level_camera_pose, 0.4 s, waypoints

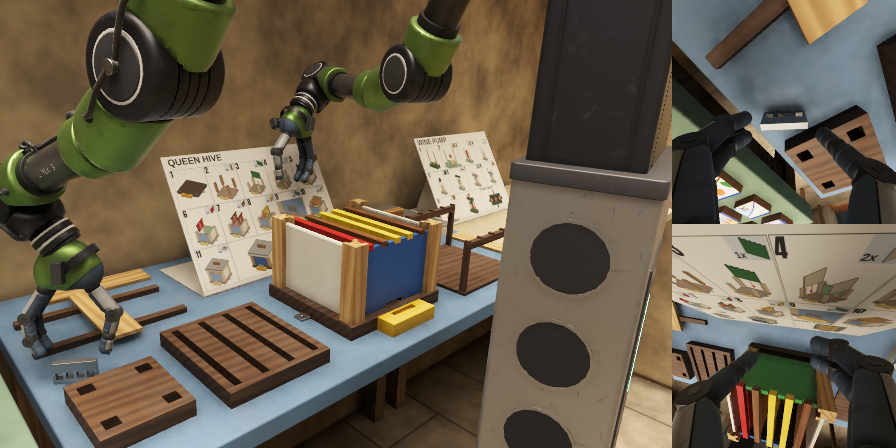R -96 237 1154, -10 98 -20, 57 22 79, 57, tips 0 -38 146, 12 36 146, -12 37 146. L -368 397 658, 0 99 -12, 100 1 7, 70, tips 0 44 145, 12 -43 147, -12 -43 147. Base. Camera 455, 1 29 96, 100 -3 0
R476559539490598480557522579057t500500500i500500500m500500500 L408599415500599488600501507070t500500500i500500500m500500500 B500500500

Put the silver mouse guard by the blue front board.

R476559539490598480557522579058t500499500i500501500 L408606415500599488600500507070t500500501
